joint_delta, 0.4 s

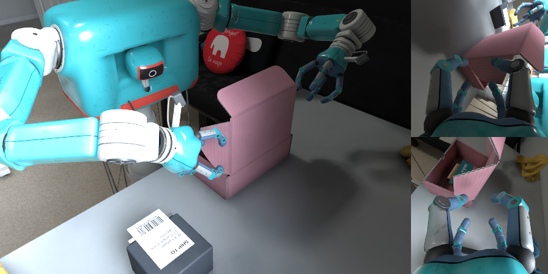R joints 72 49 -48 76 121 -73 52, 552 -121 178, -5 79 -61, 95 -16 -27, 56, tips 0 -35 123, 35 0 123, 0 35 123, -35 0 123. L joints 58 60 -33 81 -58 80 -41, 536 241 183, 3 -80 -59, 36 -55 76, 57, tips 0 35 123, 35 0 123, 0 -35 123, -35 0 123. Torso joints 361. Camera 926 -427 575, -63 50 -59, 64 77 -2

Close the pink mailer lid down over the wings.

R527457488411510459495501t500499500i500500500m500500500r499500500 L532467479431501532505499t500500500i500500500m500500500r500500500
